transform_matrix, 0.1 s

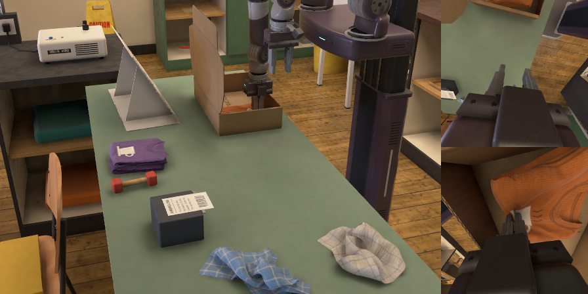R 344 -15 24, 0 -1 -100, 100 0 0, 8. L 354 210 264, -1 0 -100, -100 0 1, 40. Base. Camera 947 1666 815, -23 -85 -47, -96 27 -1
right matrix: -0.003 1.000 0.001 0.344 1.000 0.003 -0.010 -0.015 -0.010 0.001 -1.000 0.024; gripper: 0.008
left matrix: 0.003 -1.000 -0.006 0.354 -1.000 -0.003 0.000 0.210 0.000 0.006 -1.000 0.264; gripper: 0.040
base: 0.000 0.000 0.000

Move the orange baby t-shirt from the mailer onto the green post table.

right matrix: 0.005 1.000 0.000 0.344 1.000 -0.006 -0.011 -0.015 -0.011 0.000 -1.000 0.025; gripper: 0.003
